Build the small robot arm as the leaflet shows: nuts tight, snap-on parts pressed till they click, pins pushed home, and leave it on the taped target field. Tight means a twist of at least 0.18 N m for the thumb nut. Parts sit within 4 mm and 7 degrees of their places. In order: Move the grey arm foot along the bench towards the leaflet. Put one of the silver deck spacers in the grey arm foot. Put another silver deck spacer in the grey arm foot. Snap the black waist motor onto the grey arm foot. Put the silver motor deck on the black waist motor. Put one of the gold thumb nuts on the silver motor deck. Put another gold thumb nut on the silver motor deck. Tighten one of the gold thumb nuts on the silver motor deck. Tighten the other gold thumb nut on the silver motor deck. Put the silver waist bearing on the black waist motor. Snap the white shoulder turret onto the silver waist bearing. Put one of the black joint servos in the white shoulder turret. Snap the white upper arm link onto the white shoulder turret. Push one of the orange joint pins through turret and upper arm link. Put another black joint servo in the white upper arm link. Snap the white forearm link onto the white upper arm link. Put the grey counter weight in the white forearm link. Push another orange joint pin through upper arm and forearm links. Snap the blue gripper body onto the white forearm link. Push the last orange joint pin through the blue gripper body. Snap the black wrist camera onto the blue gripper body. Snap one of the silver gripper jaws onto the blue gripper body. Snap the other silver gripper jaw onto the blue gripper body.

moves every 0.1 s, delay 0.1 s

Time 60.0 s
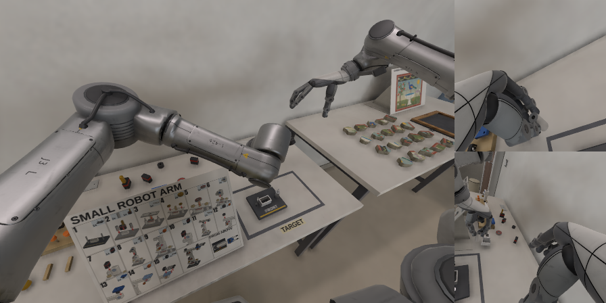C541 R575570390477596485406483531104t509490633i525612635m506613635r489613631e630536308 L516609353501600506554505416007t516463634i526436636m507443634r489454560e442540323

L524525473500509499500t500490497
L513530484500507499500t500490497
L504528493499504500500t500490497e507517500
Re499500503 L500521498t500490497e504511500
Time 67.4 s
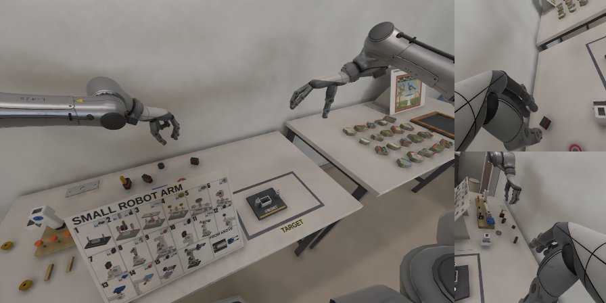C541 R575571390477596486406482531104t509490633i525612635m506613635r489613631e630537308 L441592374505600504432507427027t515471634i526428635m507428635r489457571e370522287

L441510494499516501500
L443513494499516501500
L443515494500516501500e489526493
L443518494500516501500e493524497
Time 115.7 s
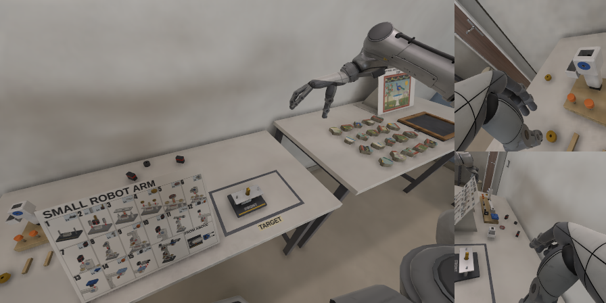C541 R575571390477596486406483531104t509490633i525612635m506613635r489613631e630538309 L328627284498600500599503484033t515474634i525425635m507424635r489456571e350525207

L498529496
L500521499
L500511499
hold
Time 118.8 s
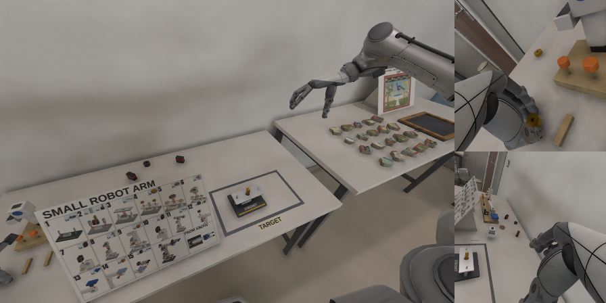C541 R575571390477596486406483531104t509490633i525612635m506613635r489613631e630538309 L326655281498600500599502486021t515470634i526433636m507432636r489456571e345536223

Lt501487497i499503498m500507498r500500497
Lt502483495i499505497m500508497
Lt502484496i499506498r500500497
Lt501485496i499507498m499508497r500500497
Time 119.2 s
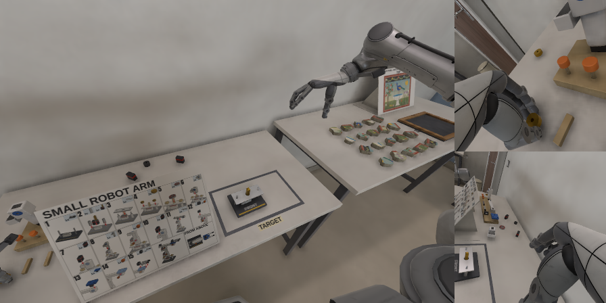C541 R575571390477596486406483531104t509490633i525612635m506613635r489613631e630538309 L326655281498600500599502485018t516468634i526433635m507433636r489456569e345536223

Lt501486496r500500497
Lt501486496r500500497
L500499499t501486496r500499497
L500495499t501486496r500499497
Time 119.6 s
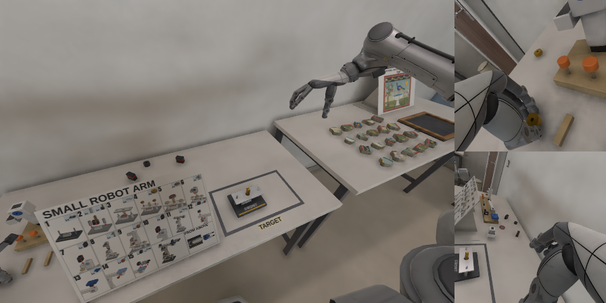C541 R575571390477596486406483531104t509490633i525612635m506613635r489613631e630538309 L326655281498600500599502485018t516467634i526433635m506434636r489456565e345536223

L500490500t501486496r500499497
L501484500t501486496
L501480499t501486496r500499498
L500480499t501486496
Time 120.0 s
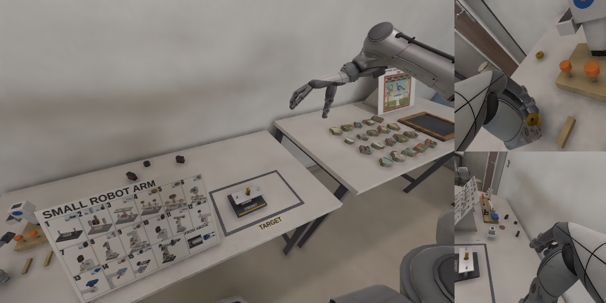C541 R575571390477596486406483531104t509490633i525612635m506613635r489613631e631538309 L326651281498600500599502486018t516467634i526433635m506434636r489455561e346534220

L500483499t501486496r500499499
L500490499t501486496
L500496499t501486496
Lt501486496
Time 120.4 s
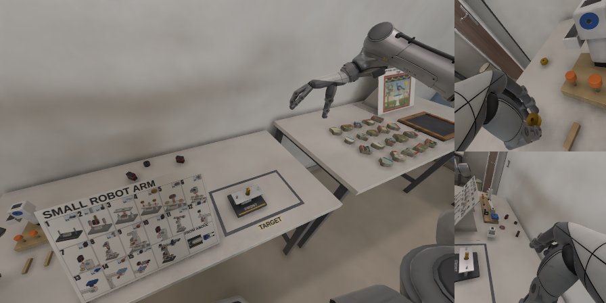C541 R575571390477596486406483531104t509490633i525612635m506613635r489613631e630538309 L326645281497600500599503486018t516467634i526433635m506434636r489454560e346531216

Lt501486496
L501497500t501486496
L502486500t501486496
L503473503t501486496
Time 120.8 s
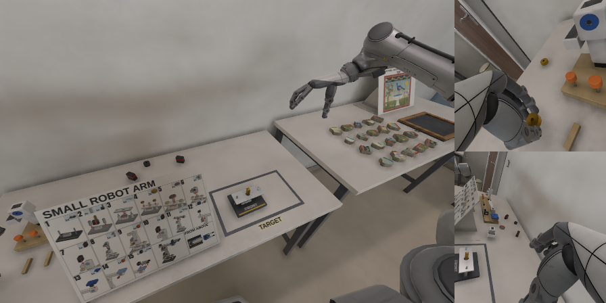C541 R575571390477596486406483531104t509490633i525612635m506613635r489613631e630538309 L326644281498600500599502485018t516467634i526433635m506434636r489454560e347531216

L508462511t501486496
L515459520t501486496
L522461530t500486496
L526465537t500486496
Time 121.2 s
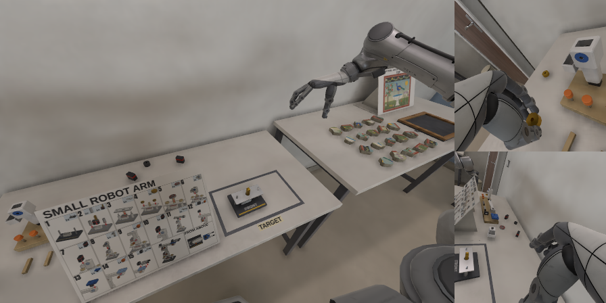C541 R575571390477596486406483531104t509490633i525612635m506613635r489613631e630538309 L330629288497600501599503486018t516467634i526433635m506434636r489454560e348527212

L529470542t500486496
L531473543t500486496
L533475543t500486496
L535475541t500486496
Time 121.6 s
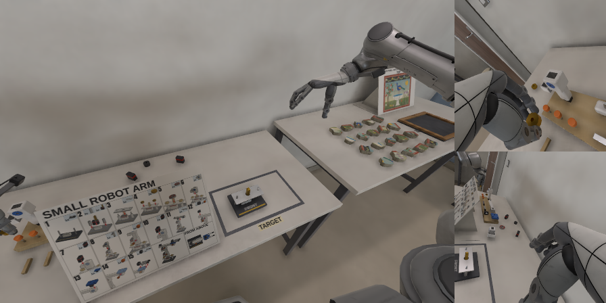C541 R575571390477596486406483531104t509490633i525612635m506613635r489613631e630538309 L342617304497600500599503486017t516467634i526433635m506434635r489454560e347527221

L539478536t500486496
L544481532t500486496
L547485530t500486496i498508498e507499550
L549488530t500486496e510498553
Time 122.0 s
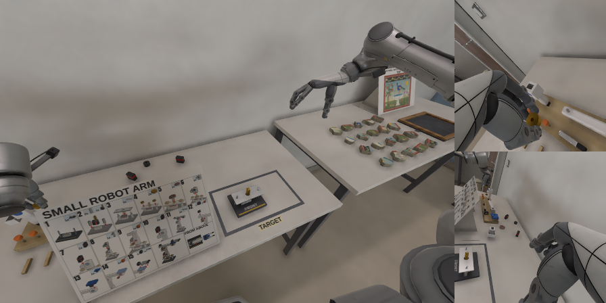C541 R575571390477596486406483531104t509490633i525612635m506613635r489613631e630538309 L359609319497600500599503486017t516467634i526433635m506434635r489454560e347528238

L549490531500503500500t500486496e513500553
L549491531500507500500t500486496e515500549
L548490531500510500500t500486496e517499546
L548490531500511500500t500486496e519500545
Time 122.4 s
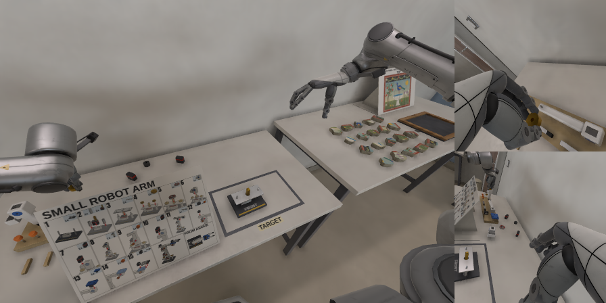C541 R575571390477596486406483531104t509490633i525612635m506613635r489613631e630537309 L379605332497600500598503480018t516467634i525433636m506434635r489454560e352527258

L548490532500511499500t500486496e520500543
L547491532500512499500t500486496e524498542
L547491532500512500500t500486496
L547491531501513500500t500486496
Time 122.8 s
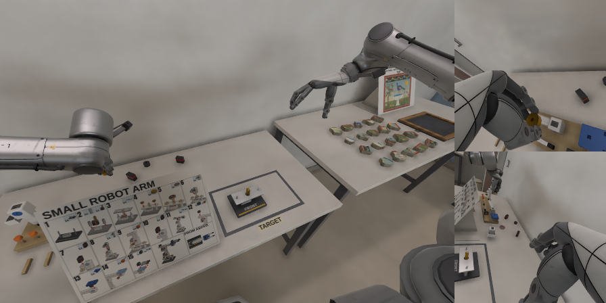C541 R575571390477596486406483531104t509490633i525612635m506613635r489613631e630537308 L398602346497600500593503464018t516467634i525433636m506434635r489454560e360527275

L549491530501513499500t499486496
L549492528501513499500t499486496e529499534
L551494526500513500500t499486496e533499535
L552496523500514500500t499486496e533501532
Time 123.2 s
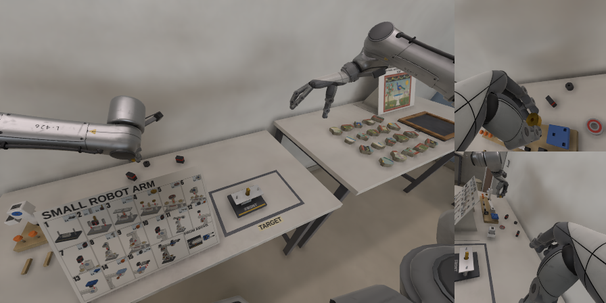C541 R575571390477596486406483531104t509490633i525612635m506613635r489613631e630537308 L419599358497600501585503448018t516467634i525433636m506434635r489454560e371526290

L554497521501514499500t499486496e534502530
L554498518501514499500t499486496
L555499514501514499500t499486496
L556501511501514500500t499486496
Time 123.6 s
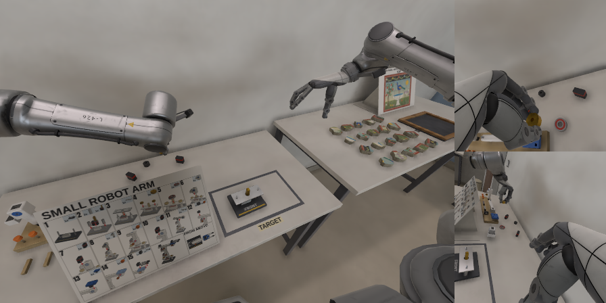C541 R575571390477596486406483531104t509490633i525612635m506613635r489613631e630537308 L441598367497600501573503432018t516468634i525433636m506434635r489454560e385526302

L556503507501514500500t499486496e535505522
L557505504501514499500t499486496e538506521
L557506499500514499500t499486496e535507518
L556508495500514499500t499486496e536509517
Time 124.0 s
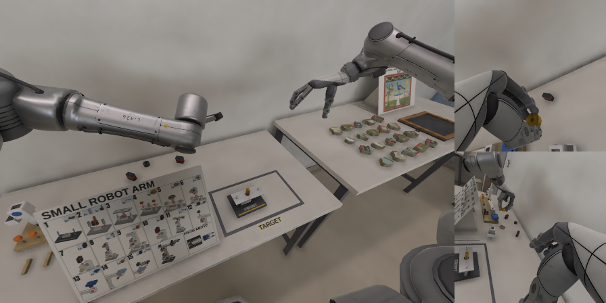C541 R575571390477596486406483531104t509490633i525612635m506613635r489613631e630537308 L465600370497600502559503419018t516468634i525433636m506434635r489454560e399528312

L555510492501513499500t499486496e536509515
L556512488501513499500t498486496
L554513485501513500500t498486496
L554514484500513500500t498486496
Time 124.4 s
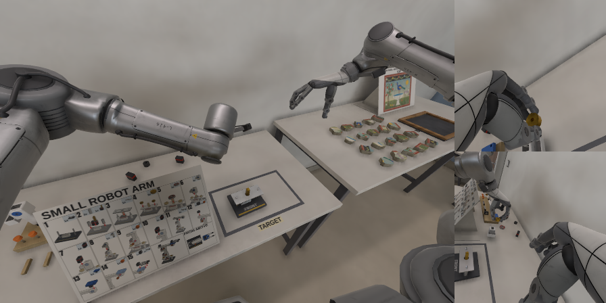C541 R575571390477596486406483531104t509490633i525612635m506613635r489613631e630537308 L488604367497600502542503409018t516468634i525433636m506434635r489454560e414531318

L553515483500513499500t498486496e539514509
L553517483500513499500t498486496e539512507
L552519483501512499500t498486496e540513505
L551521484500512499500t498486496
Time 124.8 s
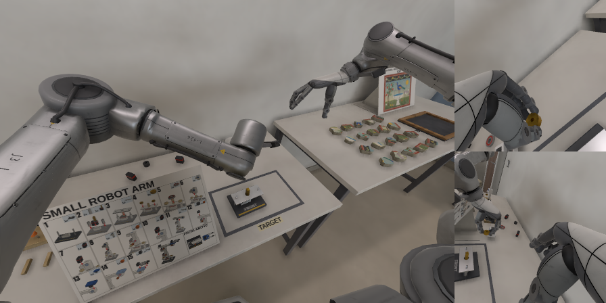C541 R575571390477596486406483531104t509490633i525612635m506613635r489613631e630537308 L510611361497600502525503403018t516468634i525433636m506434635r489454560e430536322

L546524485500511499500t498486496
L540526487500510499500t498486496
L527530490501508499500t498486496
L514530494501506499500t498486496e514521500
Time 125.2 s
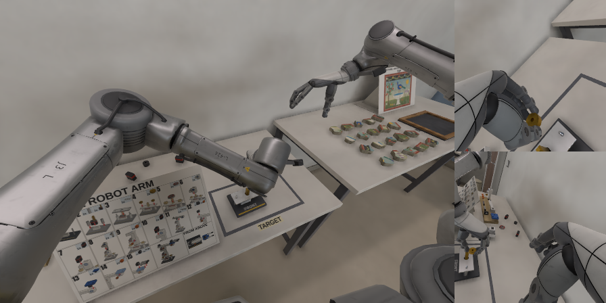C541 R575570390477596486406483531104t509490633i525612635m506613635r489613631e629537308 L529621355498600502510503401018t516468634i525433636m506434635r489454560e445543323

L504526498t498486496
L499519499t498486496m501507497
L498511499t497486496
Lt497486496
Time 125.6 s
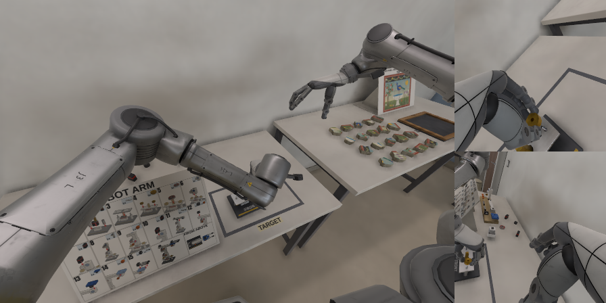C541 R574572390477596485406483531104t509490633i525612635m506613635r489613631e630538308 L531633354498600503507503400018t516468634i525434636m507434635r489454560e449551323

L499499499t497486496
Lt497486496
Lt497486496
Lt497486496
L498499499t497486496
Lt497486496
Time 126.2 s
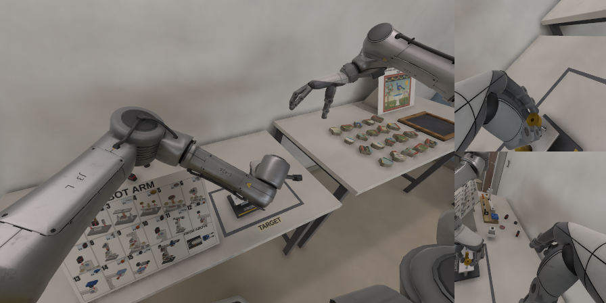C541 R575572390477596486406483531104t509490633i525612635m506613635r489613631e630538308 L531633355499600503507503400018t516468634i525434636m508434635r489454560e449552323

Lt497486496
Lt497486496
Lt497486496
Lt497486496
L499500498t498486496
L499503497500500499500t498486496
L499506496t498486496
L499506498t498486496
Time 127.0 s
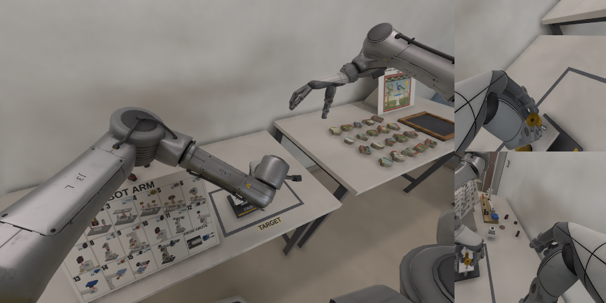C541 R575572390477596486406483531104t509490633i525612635m506613635r489613631e630538308 L531634354499600503507503400018t516468634i525434636m508434635r489454560e448553323

L499506499t498486496
L499506499t498486496
L499506498t498486496
L499505499t498486496
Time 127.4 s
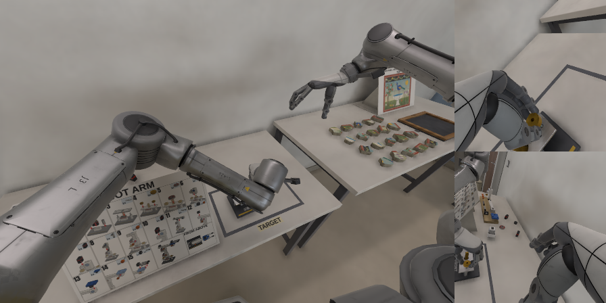C541 R575572390477596486406483531104t509490633i525612635m506613635r489613631e630538308 L531637354499600503507503400018t516468634i525434636m508434635r489454560e449555323

L499504499t498486496
Lt498486496
L500499498t498486496m499507497
Lt498486496
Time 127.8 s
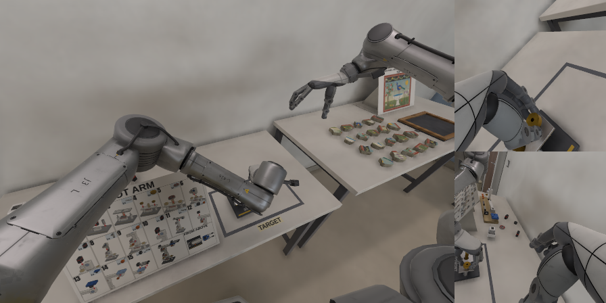C541 R575572390477596486406483531104t509490633i525612635m506613635r489613631e630538308 L531639354499600503507503400018t516468634i525434636m508434635r489454560e449557322

Lt498486496
L499500498t497486496
L499502498t497486496
L499503499t497486496i499508497
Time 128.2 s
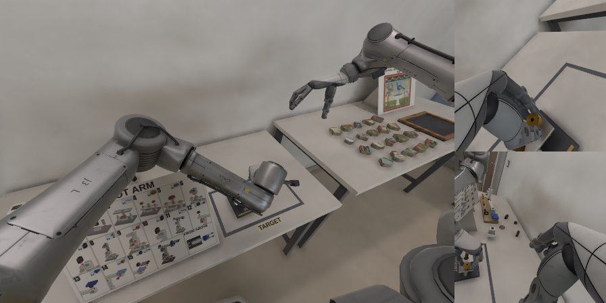C541 R575572390477596486406483531104t509490633i525612635m506613635r489613631e630538308 L531639354499600503507503400018t516468634i525433636m507434635r489454560e449557322

L499504499t497486496
Lt497486496
L499501498t497486496
Lt497486496
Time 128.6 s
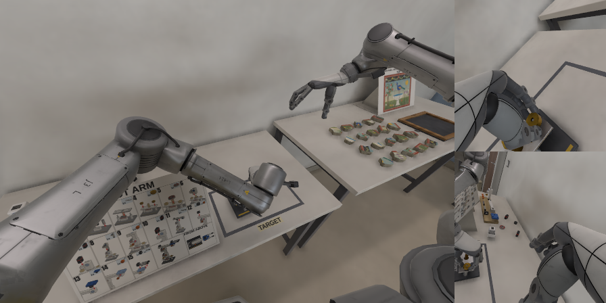C541 R575572390477596486406483531104t509490633i525612635m506613635r489613631e630538308 L531640354499600503507503400018t516467634i526434635m507434635r489454560e449558322

Lt497487496
Lt497487496
Lt498493499i499504499m500504499
Lt500501500i500501500m500501500
Li500499500m500499500
Lt500501500
Lt500501500i500499500m500499500
Li500499500m500499500
Lt499504500i500495500m500495500r500500501
Lt499506500i499492499m500491499r500502505
Lt499504500i499494500r500501506
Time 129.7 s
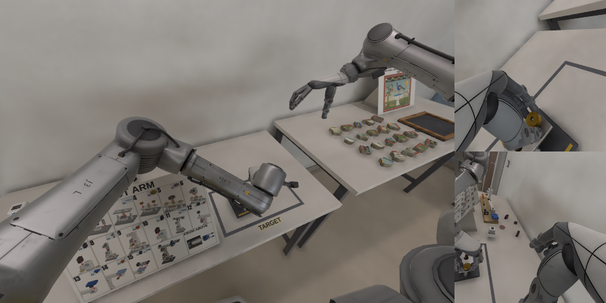C541 R575572390477596486406483531104t509490633i525612635m506613635r489613631e630538308 L531640354499600503507503400024t515470634i526430636m507430636r489454560e449558322

Lm500497500r500501506
Lr500501506
hold
L499491499r500501503e502493501
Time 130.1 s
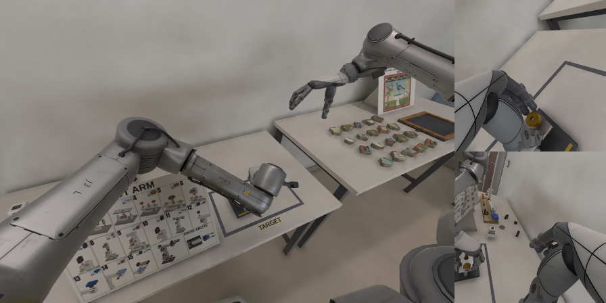C541 R575572390477596486406483531104t509490633i525612635m506613635r489613631e630538308 L531641354499600503507503400034t514474634i525424636m507424635r489456568e449558322

L499478499e499485501
L493466501500498500500r500500501e494477502
L480459505500495500500e483472502
L467462508500493500500e473476501
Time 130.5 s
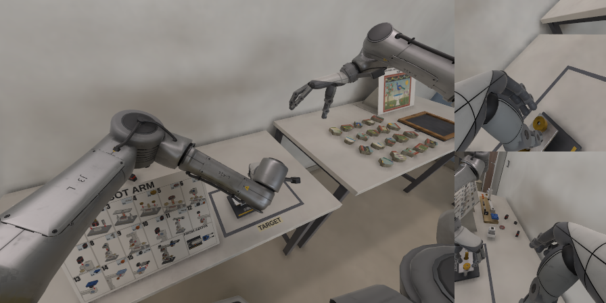C541 R574572390477596486406482531104t509490633i525612635m506613635r489613631e630538308 L530633354500600503508503400034t514474634i525424636m507424636r489457571e447553323

L457463513500492500500e463475500
L451470513500492500500e460480498
L448471515500492500500e459477495
L446475514500491500500
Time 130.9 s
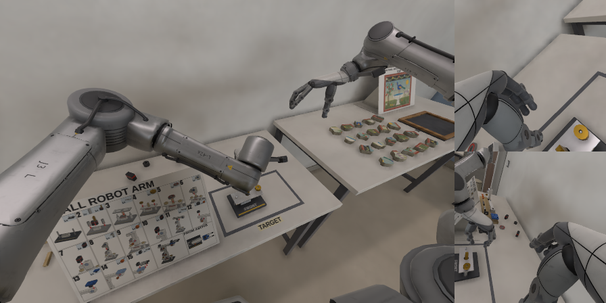C541 R575571390477596486406482531104t509490633i525612635m506613635r489613631e630537308 L514618359500600504518504402034t514474634i525424636m507424636r489456571e433542323

L446477515500491501500
L446478515499491501500
L445480515499491501500e464487489
L444481515500490500500e465485487
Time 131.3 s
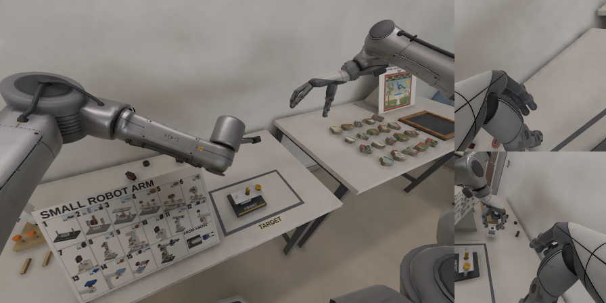C541 R575570390477596486406482531104t509490633i525612635m506613635r489613631e630537308 L493608365499600503530503405034t514474634i525424636m507424636r489456571e416534319

L445481515500490500500
L445482515500490501500
L445482515500490501500
L444483515500490500500e472492484
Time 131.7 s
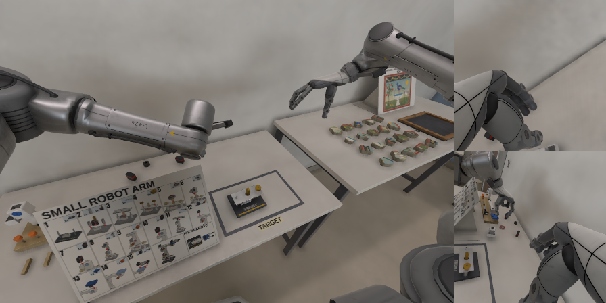C541 R575571390477596486406483531104t509490633i525612635m506613635r489613631e630537308 L470601372499600503543503410034t514474634i525424636m507424636r489456571e401529313

L444484514500490500500e473491483
L444484513500490501500e477492484
L444485512500491501500e478495484
L443486511501490501500e478495483
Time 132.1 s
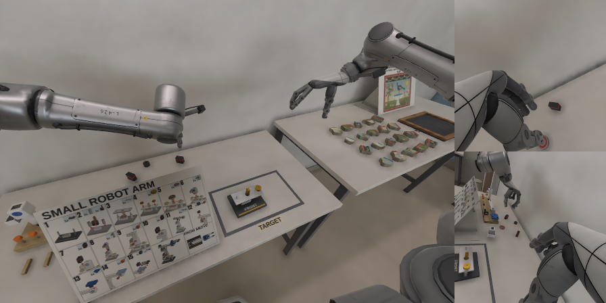C541 R575571390477596486406482531104t509490633i525612635m506613635r489613631e630537308 L448595378498600502555503417034t514474634i525424636m507424636r489456571e389526306

L442488508501490500500e479496483
L441490506500490500500
L440491504500490500500
L440493502500490501500
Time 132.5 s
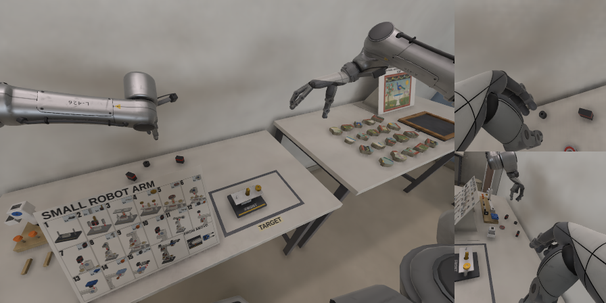C541 R575571390477596486406482531104t509490633i525612635m506613635r489613631e630537308 L424590382498600502566503425034t514474634i525424636m507424636r489456571e380523298

L441494499500491501500e483499483
L441496496500491501500e483499482
L441497493501491500500e483502482
L441501490501491500500e482505481
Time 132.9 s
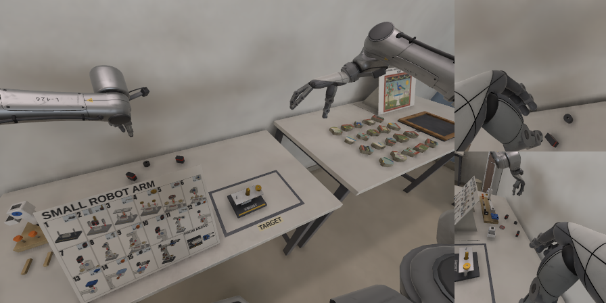C541 R575571390477596486406482531104t509490633i525612635m506613635r489613631e630537308 L400588383498600502575503434034t514474634i525424636m507424636r489456571e372523289

L441503488500491500500e483505481
L442505484500491501500e484505481
L444507481500491501500e485504480
L446509478500491500500
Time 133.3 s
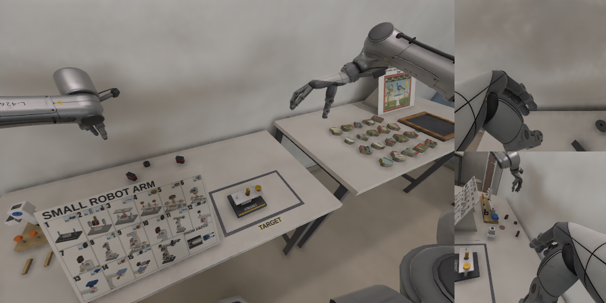C541 R575571390477596486406482531104t509490633i525612635m506613635r489613631e631537308 L376589378497600501583503445034t514474634i525424636m507424636r489456571e364525280

L447511476500492500500
L448513472500492500500
L450515470500492501500
L453516468501494501500e487505475
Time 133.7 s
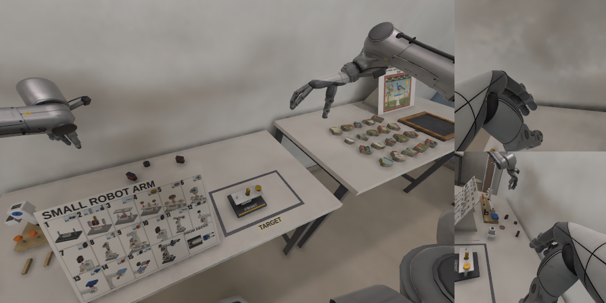C541 R575571390477596486406482531104t509490633i525612635m506613635r489613631e630537308 L354594369497600501589503455034t514474634i525424636m507424636r489456571e357527270

L455518466
L456519464500499500500
L458521463
L458522462
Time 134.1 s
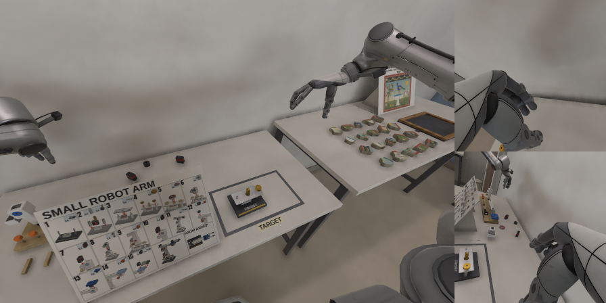C541 R575571390477596486406482531104t509490633i525612635m506613635r489613631e631537308 L335601356497600501592503460034t514474634i525424636m507424636r489456571e351529257

L459522462
L459521462
L460521462e495503476
L460522462e496503479
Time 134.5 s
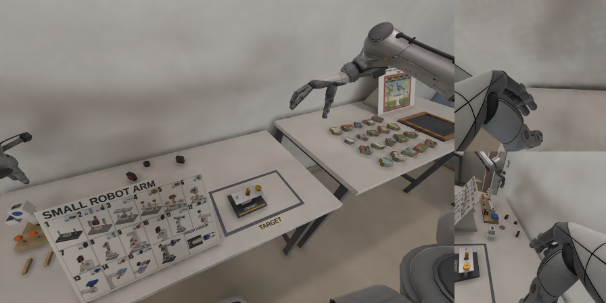C541 R575571390477596486406483531104t509490633i525612635m506613635r489613631e631538309 L318611341497600501592503460034t514474634i525424636m507424636r489456571e347532244

L460522462e497503481
L460523463
L460523463
L461523464
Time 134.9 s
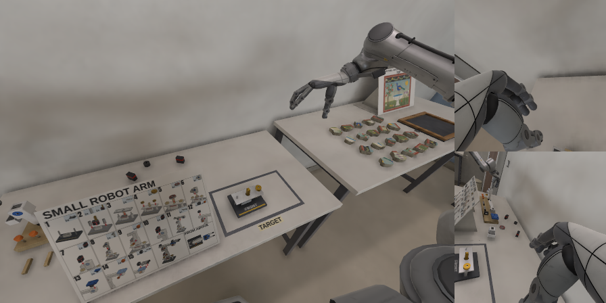C541 R575571390477596486406483531104t509490633i525612635m506613635r489613631e631538309 L302620326497600501592503460034t514474634i525424636m507424636r489456571e346533235

L463523465
L470523471
L480524480
L489523489
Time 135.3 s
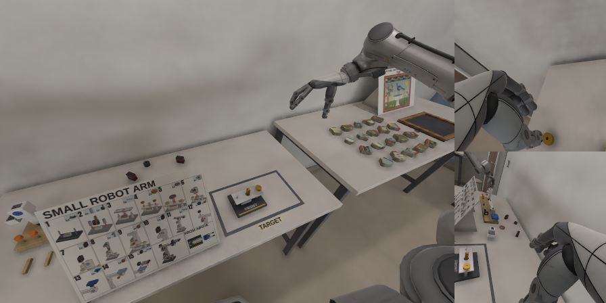C541 R575571390477596486406483531104t509490633i525612635m506613635r489613631e631538309 L287631312497600501592503460034t514474634i525424636m507424636r489456571e345536231

L496520495
L500513498
hold
L501500499
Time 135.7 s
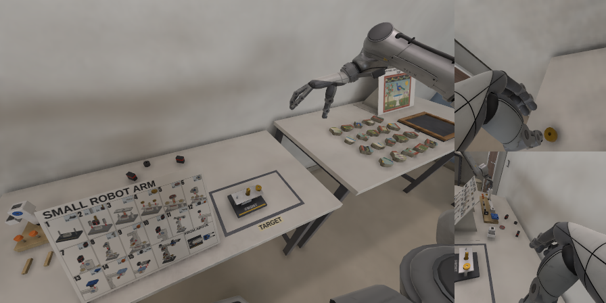C541 R575571390477596486406483531104t509490633i525612635m506613635r489613631e631538309 L284639309497600501592503460034t514474634i525424636m507424636r489456571e345540233

hold
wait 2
L501499500
L502499500
hold
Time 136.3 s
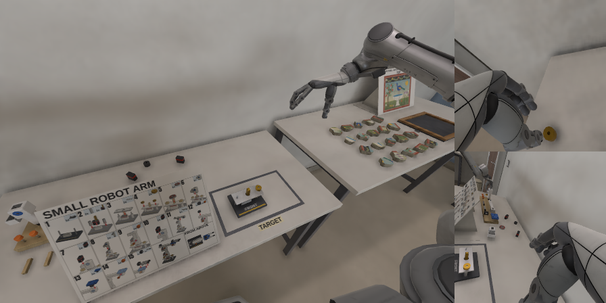C541 R575571390477596486406483531104t509490633i525612635m506613635r489613631e631538309 L284640310497600501592503460034t514474634i525424636m507424636r489456571e345541233

hold
hold
L502510498
L503521497e500510509
L503528497
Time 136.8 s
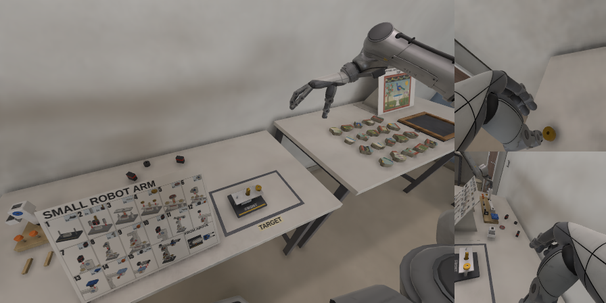C541 R575571390477596486406483531104t509490633i525612635m506613635r489613631e631538309 L284641310497600501592503460034t514474634i525424636m507424636r489456571e344541233

L501528498501500500500
L501525498
L501518498
L501509498
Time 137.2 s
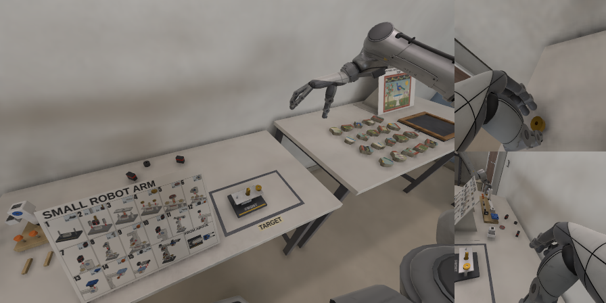C541 R575571390477596486406483531104t509490633i525612635m506613635r489613631e631538309 L285652309497600501592503460034t514474634i525424636m507424636r489456571e344548236

L501503499
hold
Lt500498500i500503500m500502500
Lt501495500i500506500m500505500
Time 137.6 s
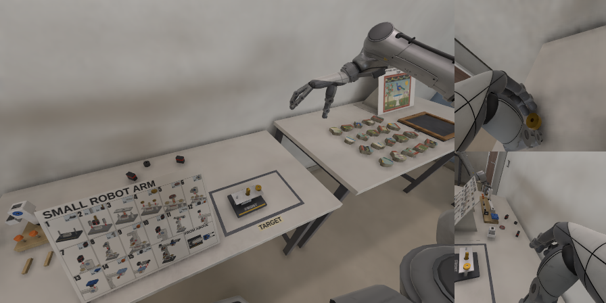C541 R575571390477596486406483531104t509490633i525612635m506613635r489613631e630538309 L285655309497600502592503460034t515474634i525424636m507424636r489456571e344550237

Li500506500m500505500
Lt501495500i500506500m500506500
Lt501495500i500506500m500506500
Li500506500m500506500
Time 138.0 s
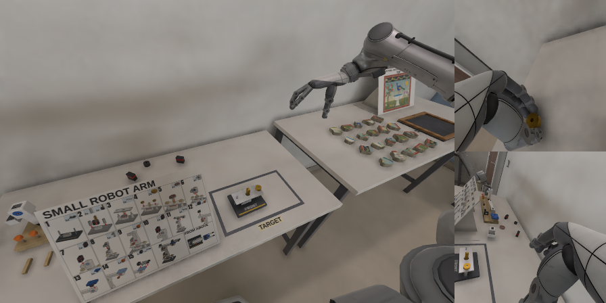C541 R575571390477596486406483531104t509490633i525612635m506613635r489613631e630538309 L285655309497600502592503460024t515470634i525430636m507429636r489456571e344550237

Lt500498500i500506500m500503500
Lt500496499i500502499m500502499
Lt501490497i499504498m500504498r500500498
Lt502484496i499506498m500506497r500500497
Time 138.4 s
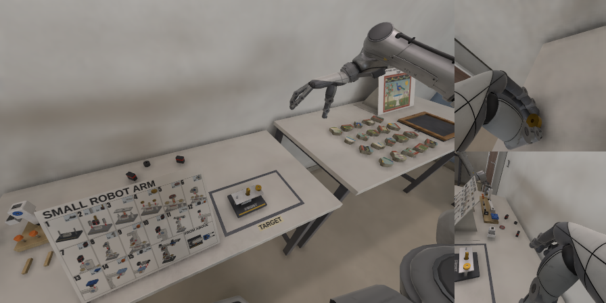C541 R575571390477596486406483531104t509490633i525612635m506613635r489613631e630538309 L285655309497600502592503460020t515470635i526435636m507433636r489456571e344550237

Lt502484496i499507498r500500497
Lt501484496i499508498m499507497r500500497
Lt501485496r500500497
Lt501485496i498508497r500500497
